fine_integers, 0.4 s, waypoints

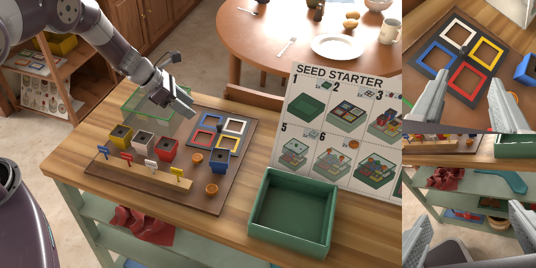R 290 -216 1024, 33 80 -50, 92 -40 -4, 94. L 521 428 969, 62 -23 -75, -29 -96 5, 50. Base. Camera 284 -286 1609, 25 66 -71, 92 -39 -4
28999,-21627,102408,-19517,-12488,-10903,9400,52132,42766,96938,27793,-3856,10341,5011,0,0,0

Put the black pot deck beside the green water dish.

28964,-21611,102412,-19501,-12502,-10928,9400,57857,41650,92470,27480,-6694,9500,5011,7,-4,-2
